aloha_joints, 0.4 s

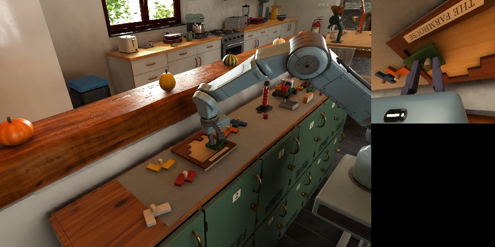R joints -46 45 -24 84 -6 69 15, 558 276 40, -2 -13 -99, 24 96 -13, 25. Torso joints 540. Camera 55 873 541, 65 -60 -47, -70 -71 -6
[-0.794, 0.780, -0.424, 1.474, -0.108, 1.196, 0.264, 0.35, 0.540]

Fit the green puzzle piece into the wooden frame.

[-0.794, 0.781, -0.423, 1.474, -0.108, 1.196, 0.264, 0.15, 0.540]
